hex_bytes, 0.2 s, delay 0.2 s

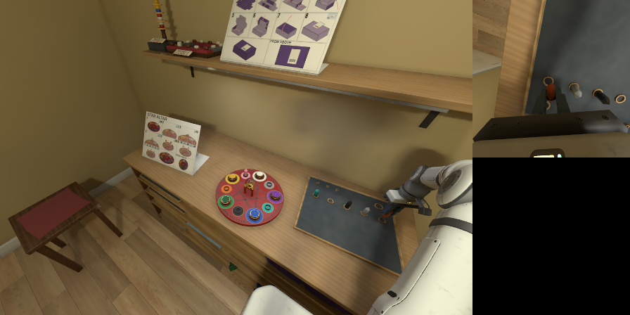R 670 661 400, 0 100 1, -99 0 15, 17. Base. Camera 743, 0 65 76, 100 0 0

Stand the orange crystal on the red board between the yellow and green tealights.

7CC9ED6A980D81581BFFF800800800
